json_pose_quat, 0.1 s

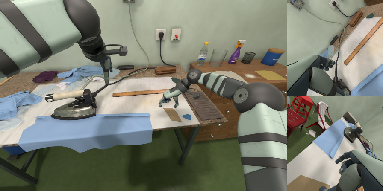R 583 -197 921, -4 4 -100, 14 99 4, 44, tips 13 1 100, 12 78 101, 5 37 62, -8 34 55. L 558 73 1137, 0 0 -100, -100 0 0, 81, tips 13 10 103, 18 -89 104, 3 -89 105, -11 -90 102. Camera 140 -12 1365, 77 -10 -63, -12 -99 0
{"right": {"position": [0.583, -0.197, 0.921], "rotation": [0.020, -0.072, -0.997, -0.020], "gripper": 0.044, "thumb": [0.013, 0.001, 0.100], "index": [0.012, 0.078, 0.101], "middle": [0.005, 0.037, 0.062], "ring": [-0.008, 0.034, 0.055]}, "left": {"position": [0.558, 0.073, 1.137], "rotation": [0.000, -0.707, 0.707, 0.001], "gripper": 0.081, "thumb": [0.013, 0.010, 0.103], "index": [0.018, -0.089, 0.104], "middle": [0.003, -0.089, 0.105], "ring": [-0.011, -0.090, 0.102]}}

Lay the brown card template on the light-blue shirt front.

{"right": {"position": [0.583, -0.219, 0.914], "rotation": [0.010, 0.029, -1.000, -0.004], "index": [0.013, 0.078, 0.101], "middle": [0.005, 0.037, 0.063], "ring": [-0.008, 0.034, 0.056]}, "left": {"rotation": [-0.001, -0.707, 0.707, 0.001]}}
